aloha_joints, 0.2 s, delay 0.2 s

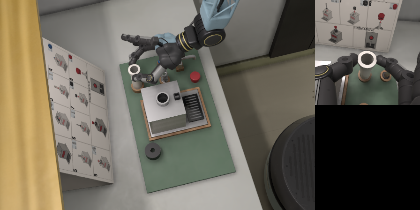R joints 21 66 6 104 -34 -48 90, 862 -100 137, 83 22 -52, 27 -96 2, 33, tips 0 -30 175, 30 111 168, 0 26 177, -30 113 166. Torso joints 772. Camera 670 555 1307, 9 -41 -91, -100 -6 -7
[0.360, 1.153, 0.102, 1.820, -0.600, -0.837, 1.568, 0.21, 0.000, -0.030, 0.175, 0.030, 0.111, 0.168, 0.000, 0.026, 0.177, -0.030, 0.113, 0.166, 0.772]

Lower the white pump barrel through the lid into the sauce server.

[0.342, 1.011, 0.109, 1.929, -0.529, -0.807, 1.573, 0.12, 0.000, -0.012, 0.169, 0.030, 0.108, 0.170, 0.000, -0.001, 0.167, -0.030, 0.100, 0.174, 0.773]
